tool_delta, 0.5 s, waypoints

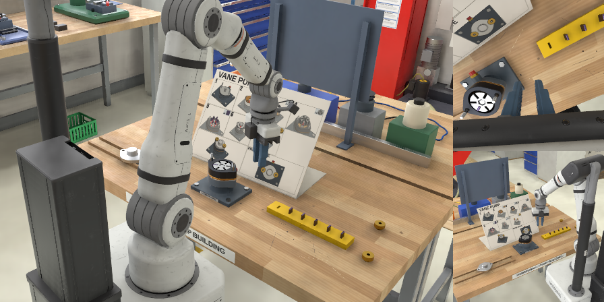R 114 676 1226, -1 100 0, 44 1 -90, 19. Base. Camera 1675, 2 47 88, 100 -3 0

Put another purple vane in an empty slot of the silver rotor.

R550580573499501455500 B500500500
